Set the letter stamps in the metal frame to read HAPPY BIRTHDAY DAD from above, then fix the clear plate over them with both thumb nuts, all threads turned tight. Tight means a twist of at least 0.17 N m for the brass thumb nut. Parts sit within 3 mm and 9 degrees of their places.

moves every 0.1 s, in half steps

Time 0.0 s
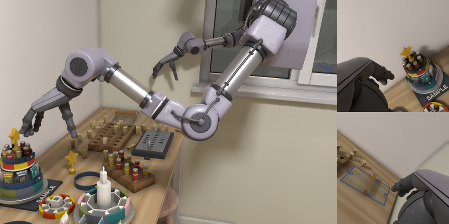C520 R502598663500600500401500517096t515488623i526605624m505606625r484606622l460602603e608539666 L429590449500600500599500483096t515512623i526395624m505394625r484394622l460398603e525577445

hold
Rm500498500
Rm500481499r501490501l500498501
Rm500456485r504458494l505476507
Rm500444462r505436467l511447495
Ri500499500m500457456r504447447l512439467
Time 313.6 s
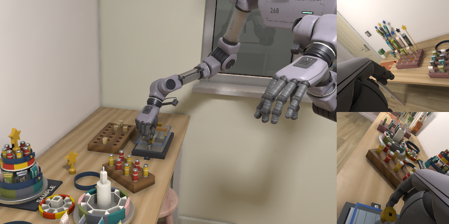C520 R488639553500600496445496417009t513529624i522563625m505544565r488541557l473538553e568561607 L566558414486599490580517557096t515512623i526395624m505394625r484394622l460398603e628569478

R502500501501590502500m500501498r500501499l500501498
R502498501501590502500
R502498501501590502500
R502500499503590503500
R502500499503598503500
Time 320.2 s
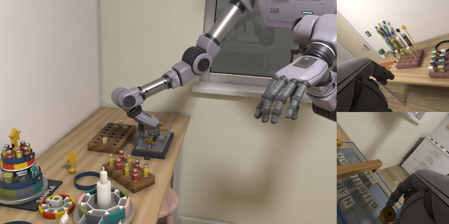C520 R489638551504600503598495520013t515527624i522566625m505543574r489540566l473538559e532556558 L565558414486599490580517557096t515512623i526395624m505394625r484394622l460398603e628569478

R498502501500546500500t500503500i500501500
R498500501500568500500t501505499i500495499
R498500501498588499500t502512497i499487496m500500497r500500497l500500498
R499500504498604499500t502518494i498478492
R497500503498610501500t502519494i498480492m500500497r500500497l500500497
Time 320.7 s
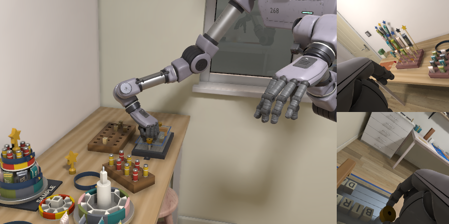C520 R488639551505600500589496454009t514530624i522564625m505544572r489540564l473538558e533557574 L565558414486599490580517557096t515512623i526395624m505394625r484394622l460398603e628569478

R499500504498612501500t503519494i498479492m500500497r500500497
R499500502498612501500m500500497l500500498
R499498502498614501500t505519494m500500497r500500497l500500498
R499500502498612501500m500500497r500501497l500500498
R499500502498610501500
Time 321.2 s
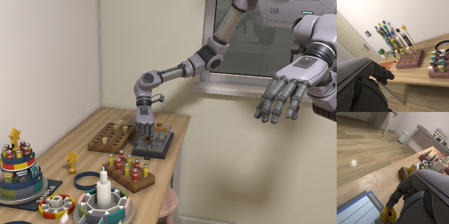C520 R488639552502600497506497400009t513530624i522563625m505544567r489540559l473538555e552559603 L566558414486599490580517557096t515512623i526395624m505394625r484394622l460398603e628569477

R501500502498608501500m500500497r500501497l500501498
R501500502499604504500
R502500501499596504500
R502500501499592504500m500501498r500501499l500501498
R502500501501592502500
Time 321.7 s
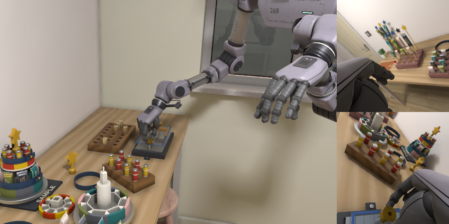C520 R488639553499600496423496437009t513530624i522563625m505544564r488542556l473539553e575563603 L566558414486599490580517557096t515512623i526395624m505394625r484394622l460398603e628569478

R502498499501590502500
R502498499501588504500
R502500499501592502500t506520493r500501500l500501499
R503500497501604502500
R503498497503612503500
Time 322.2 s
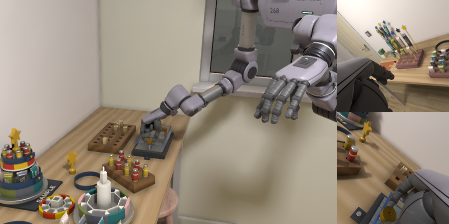C520 R489639553496600498402496519010t514530624i522563625m505545563r488543556l472540551e585568584 L566558414486599490580517557096t515512623i526395624m505394625r484394622l460398603e628569478

R501498496504614501500
R499500496502614501500
R499498496502610501500
R499498496502612501500
R499498496502612499500
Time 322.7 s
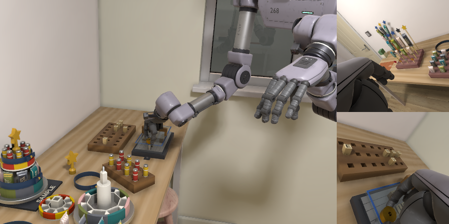C520 R489639553496600503468496595010t514529624i522563625m505545563r488543556l472540550e570569562 L566558414486599490580517557096t515512623i526395624m505394625r484394622l460398603e628569478

R497498495502612499500
R497498495501610498500
R497498497501606498500
R497498497501594498500
R497498497501568498500
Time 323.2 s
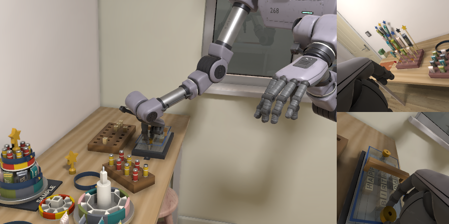C520 R489639552501600505561496579009t514530623i522563625m505545563r488543556l472540550e544562553 L565558414486599490580517557096t515512623i526395624m505394625r484394622l460398603e628569478

R498498499501538498500
R498498499501518498500
hold
hold
hold
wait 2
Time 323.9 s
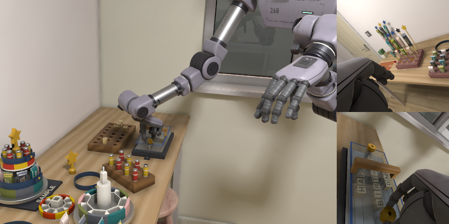C520 R489639552503600505575495566010t514530624i522563625m505545563r488543556l472540550e539559552 L566558414486599490580517557096t515512623i526395624m505394625r484394622l460398603e628569478

R498498501
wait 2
R498498501500494500500t503510498i499489497
R498498499500488500500t500499500i500499500
R498498499500478500500i500501500
R498498501500468500500
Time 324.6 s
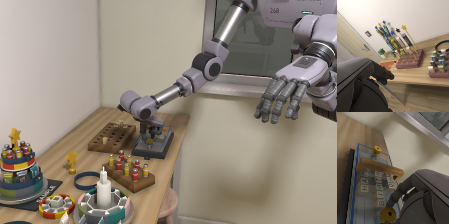C520 R489639552502600505566495575012t514528624i522565626m505545563r488543556l472540550e541560552 L566558414486599490580517557096t515512623i526395624m505394625r484394622l460398603e628569478

R499500502500450500500t500499500i500500499
R504502501500430500500i500500499
R504502501499410502500t500496500i500502500
R501500502499396502500i500502500
R503500503500390500500t500498500i500502500
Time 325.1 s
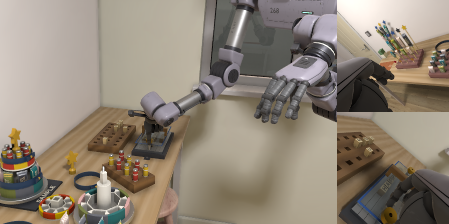C520 R489638552498600504494496600017t514525624i522568625m505545563r488543556l472540550e559567556 L566558414486599490580517557096t515512623i526395624m505394625r484394622l460398603e628569478

R501502502500388500500m500499504r500498504l500499503
R501502504499386502500t501500500m500499507r500497506l501497505
R499500504499390502500m500499508r500497507l501498506
R499500502499390502500m500500506r500499505l500499505
R498500501499388502500m500500504r500500504l500500504
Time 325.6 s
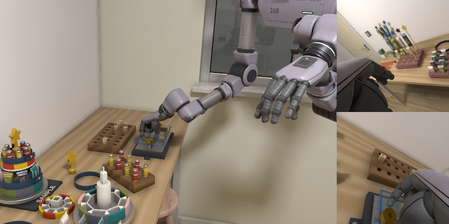C520 R488639553496600501410496543017t515525624i522568625m505543572r489540564l473538557e582570575 L565558414486599490580517557096t515512623i526395624m505394625r484394622l460398603e628569478

R499500502498390501500m500500503
R498500501498394501500
R498500501498398501500r500500501l500500501
R498500501498408499500
R496500499499412498500
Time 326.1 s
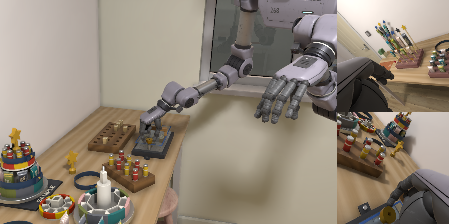C520 R488639553496600498412496453017t515525624i522568625m505543574r489540566l473538559e582566597 L566558414486599490580517557096t515512623i526395624m505394625r484394622l460398603e628569478

R496500499499410498500
R497498497497410497500
R499498498497408497500
R499498498499402498500
R497498497497398497500
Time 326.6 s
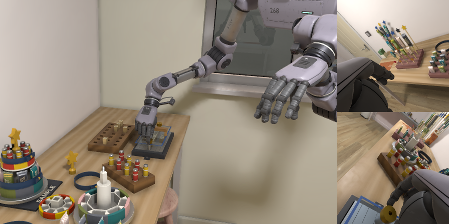C520 R488639553499600497480497402017t515525624i522568625m505543574r489540566l473538560e561560607 L565558414486599490580517557096t515512623i526395624m505394625r484394622l460398603e628569478

R497498495497392497500
R497496495499388498500
R500496494499388496500
R502498494499390496500
R504498495501388496500
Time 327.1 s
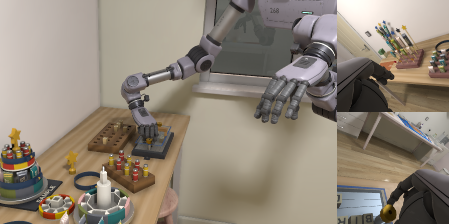C520 R488639552503600497574496433017t515525624i522568625m505543574r489540566l473538560e538559586 L565558414486599490580517557096t515512623i526395624m505394625r484394622l460398603e628569478

R503496497503398497500
R503496497503408497500
R503496497503434497500
R503498497503464497500
R502500501502484499500
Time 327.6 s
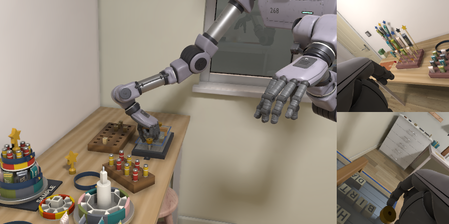C520 R488639551505600501599495489017t515525624i522569625m505543574r489540566l473538560e530556564 L566558414486599490580517557096t515512623i526395624m505394625r484394622l460398603e628569478

hold
hold
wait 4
R502500501
hold
hold
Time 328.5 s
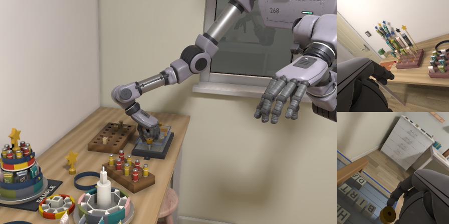C520 R489639551505600501599495489017t515525624i522569625m505543574r489540566l473538560e530556564 L566558414486599490580517557096t515512623i526395624m505394625r484394622l460398603e628569478

hold
R500500500500506500500t500501500i500499500
R500500500498512499500t500503500i499496500
R499500502498520499500
R498500501500532500500t500503500i499496500
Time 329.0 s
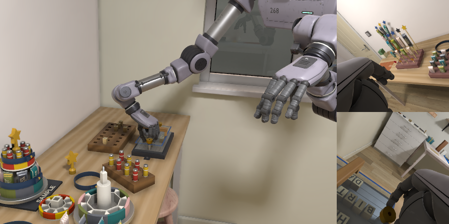C520 R488639551505600500597495477014t515527624i522566625m505543574r489540566l473538560e530556566 L565558414486599490580517557096t515512623i526395624m505394625r484394622l460398603e628569478

R498500499500552500500t500499500i500501500
R498500501500570500500t502513497i499486496m500500499r500500499l500500499
R499502504500590500500t503527490i498473488m500500497r500500497l500500497
R499502504499604502500t505540481i497461478
R499500504498610501500t506537482i497463479m500500497r500500497
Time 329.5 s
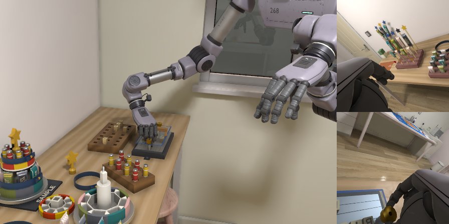C520 R488639552504600498552497415007t510531622i522563625m505543571r489540563l473538557e539559588 L566558414486599490580517557096t515512623i526395624m505394625r484394622l460398603e628569478

R499498502498610501500t509537483i497463479m500500497r500500497l500500498
R498498501498612501500t512536483m500500497l500500498
R498500501497612503500m500500497r500500497l500500498
R498500501499604504500t513537482m500500497r500501497l500500498
R499500502499600502500
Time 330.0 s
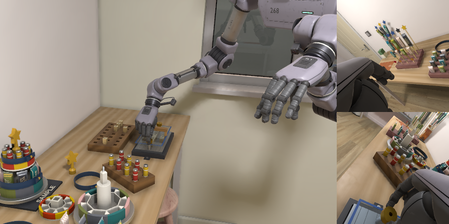C520 R488639553500600496455496411007t510531623i522562625m505543567r488541559l473538554e562560608 L566558414486599490580517557096t515512623i526395624m505394625r484394622l460398603e628569478

R499500502499596502500m500500497r500501497l500501498
R499498502499590502500
R500498500499580502500
R500500500501572502500t513537482m500501498r500501499l500501498
R500498500501566502500
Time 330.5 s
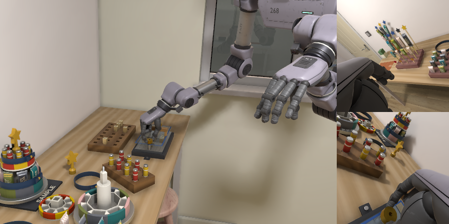C520 R488639553497600497406496467007t510531623i522562625m505544564r488542556l472539552e581566597 L566558414486599490580517557096t515512623i526395624m505394625r484394622l460398603e628569478

R500498500501564502500
R500500500502566501500
R500500500500564500500
R500498500500566500500
R500498500502568501500t513537481i497463478m500501500l500501500
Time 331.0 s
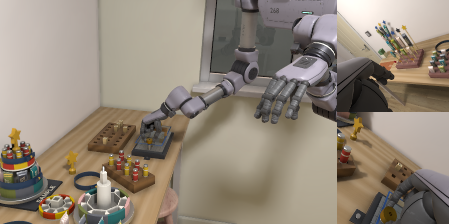C520 R489639553495600499404496527008t511531623i522562625m505544563r488542556l472540551e585568584 L566558414486599490580517557096t515512623i526395624m505394625r484394622l460398603e628569478

R501500498502568501500
R501500498502566501500
R501498498500564500500
R500498500501566498500t514537481
R500498500501566498500
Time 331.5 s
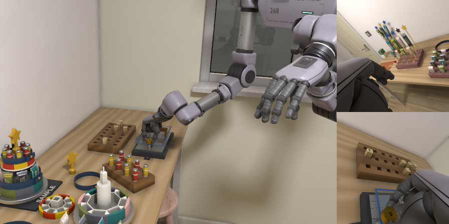C520 R489639553495600502436496577008t509532623i522562625m505545563r488542556l472540551e579570569 L566558414486599490580517557096t515512623i526395624m505394625r484394622l460398603e628569478

R501498498501566498500
R500498500502554499500t517537481
R500498500502536499500
R500500500500494500500
hold
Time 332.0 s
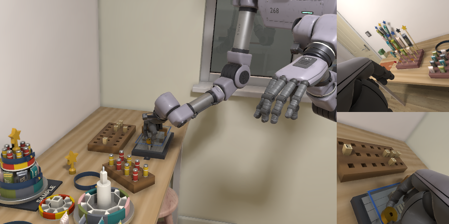C520 R489639552496600503456495590008t510532623i522562625m505545563r488542556l472540551e572569563 L566558414486599490580517557096t515512623i526395624m505394625r484394622l460398603e628569478

hold
hold
R500500500t518538480i498463478
Rt514529488i498471485
R500498500t505511497i499489496
Rt499500500i500501500
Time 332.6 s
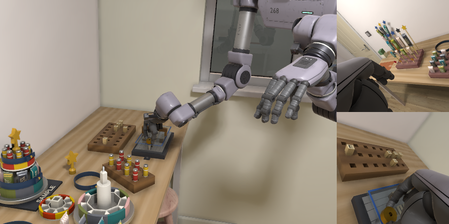C520 R489639552496600503456495590009t509531623i522563625m505545563r488542556l472540551e573570563 L566558414486599490580517557096t515512623i526395624m505394625r484394622l460398603e628569478

R500496500t500499500
Ri500501500
R500492500t501500500
R500482500500500500500t501498500i500502500
R501462502500496500500t503492500i501507500m500499503r500499503l500499502
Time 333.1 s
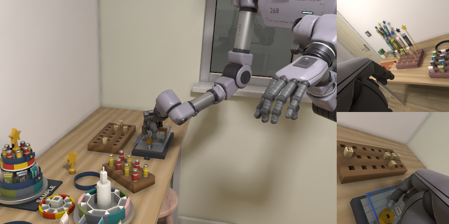C520 R489636553496600503456495590013t509528623i522566625m505545563r488542556l472540551e573570564 L565558414486599490580517557096t515512623i526395624m505394625r484394622l460398603e628569478

R505442510498490499500t504488500i501512500m500498507r500499505l501498505
R517430526498474499500t504489501m500498507r500499505l501497506
R528428544499458498500t503494501m500499507r500499506l500498505
R541440565499446498500i500501501m500500505r500499505l500499504
R546454577501438498500r500499504
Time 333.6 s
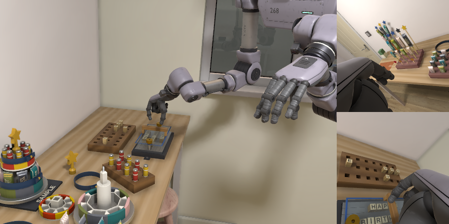C520 R496618564497600500428497569029t514516624i523577626m505543573r489540564l473537558e587569580 L565558414486599490580517557096t515512623i526395624m505394625r484394622l460398603e628569478

R550476582501434498500
R549490578499434496500i500499500
R545498570499440496500m500500501
R537500557499452498500
R526500537498468499500
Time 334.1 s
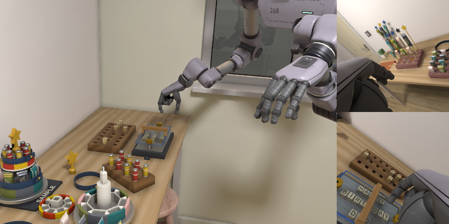C520 R508616582500600500402500522029t514516624i523576626m505543574r489540566l473537559e598550621 L566558414486599490580517557096t515512623i526395624m505394625r484394622l460398603e628569477

R515500519500484500500
R505500506500494500500
hold
hold
hold
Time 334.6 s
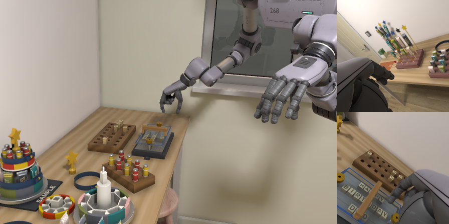C520 R509616584500600500401500517029t514516624i523576626m505543574r489540566l473537559e597545627 L566558414486599490580517557096t515512623i526395624m505394625r484394622l460398603e628569478

hold
hold
hold
hold
hold
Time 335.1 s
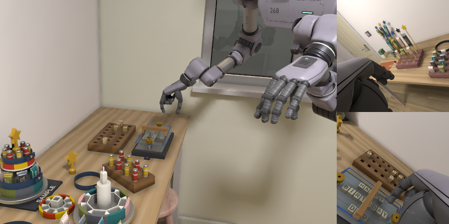C520 R509616584500600500401500517029t514516624i523576626m505543574r489540566l473537559e597545627 L566558414486599490580517557096t515512623i526395624m505394625r484394622l460398603e628569478

done
